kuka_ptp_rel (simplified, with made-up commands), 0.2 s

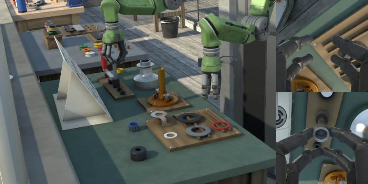R joints 4 12 49 39 136 125 -40, 589 -236 134, 0 0 -100, -99 14 0, 18, tips 18 -18 146, 18 16 146, -18 6 142, -18 -5 142. L joints 8 11 9 89 126 141 -29, 503 258 85, 0 0 -100, 83 56 0, 30, tips 18 23 146, 18 -23 146, -18 -23 146, -18 24 146. Torso joints 814. Base. Camera 1653 1370 686, -55 -76 -34, -79 61 -7

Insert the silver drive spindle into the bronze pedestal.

R: GRIP(3.7)
L: GRIP(30.8)
